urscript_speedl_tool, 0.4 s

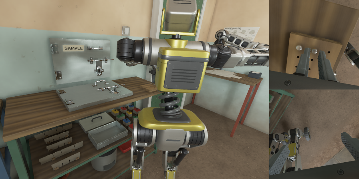R 546 160 904, 0 100 0, 100 0 2, 110. L 198 360 1135, 0 100 0, 64 0 -77, 18. Base. Camera 415, 2 36 93, 100 -6 0

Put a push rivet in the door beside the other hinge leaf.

speedl(in_tool([0.000, 0.000, 0.000, 0.00, 0.00, 0.00]), a=5) # right
rq_move(0) # right
speedl(in_tool([-0.003, 0.002, 0.027, 0.00, 0.00, 0.00]), a=5) # left
rq_move(213) # left
set_base([0.000, 0.000, 0.000])
